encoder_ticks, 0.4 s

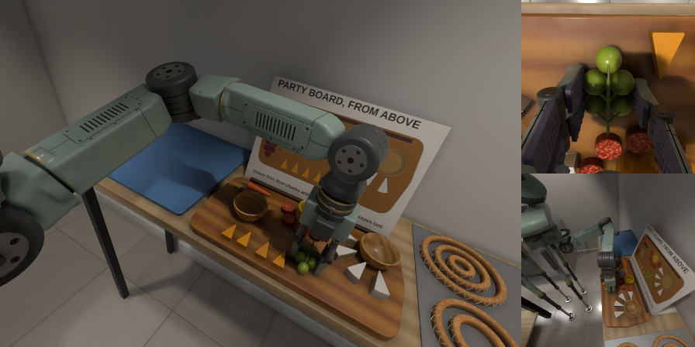R joints 19 109 84 99 70 92 -100, 386 -470 44, 0 1 -100, 33 94 0, 42. Torso joints 583. Base. Camera 83 -346 435, 81 1 -58, 13 -98 16
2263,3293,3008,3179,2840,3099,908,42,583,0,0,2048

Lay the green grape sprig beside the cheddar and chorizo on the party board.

2260,3290,3009,3183,2843,3095,908,57,583,0,0,2048
